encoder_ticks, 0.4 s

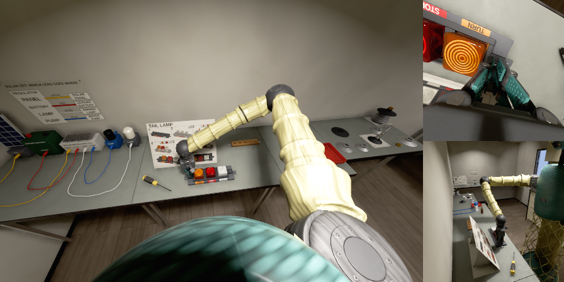R joints 92 35 58 115 -102 -62 93, 607 -80 43, 1 0 -100, 17 99 0, 9. Torso joints 809. Base. Head -22 46. Camera 125 -30 808, 64 -26 -72, -37 -93 0
3100,2443,2714,3356,884,1343,3101,9,809,0,0,2048,1798,2572

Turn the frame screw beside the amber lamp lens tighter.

3100,2446,2714,3357,883,1341,3146,0,807,0,0,2048,1799,2572
